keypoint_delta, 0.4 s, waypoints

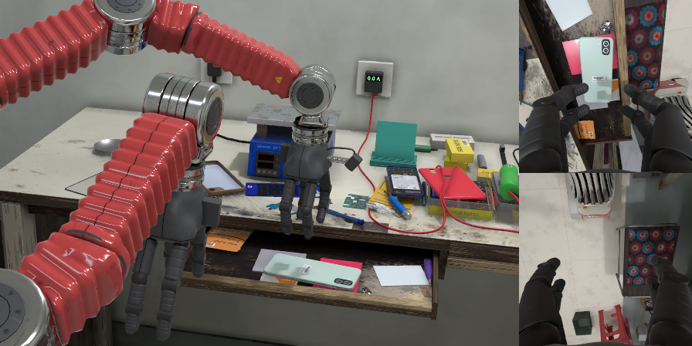R -98 504 866, -9 100 2, 20 0 98, 126, tips 18 -74 147, 18 74 147, -18 74 147, -18 -74 147. L 95 598 1284, -1 100 0, -37 0 -93, 50, tips 18 34 147, 18 -33 147, -18 -33 147, -18 33 147. Camera 712, 1 37 93, 100 -3 0

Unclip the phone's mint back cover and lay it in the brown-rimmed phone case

R500500500 L499499501500499495503499504t500500500i500499499m500499499r500501499
